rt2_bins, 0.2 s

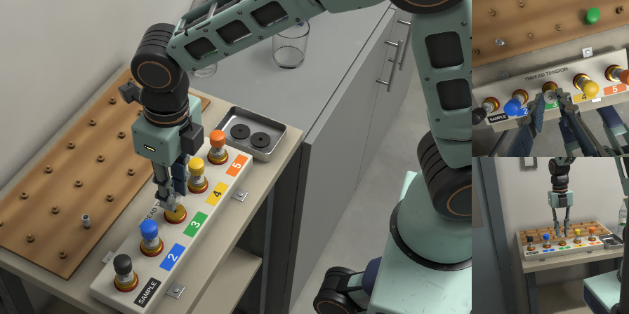R 438 88 93, 1 0 -100, -13 -99 0, 24. Camera 115 690 961, 22 -62 -76, -94 -35 1

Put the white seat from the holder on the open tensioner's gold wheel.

0 128 128 116 128 128 128 221
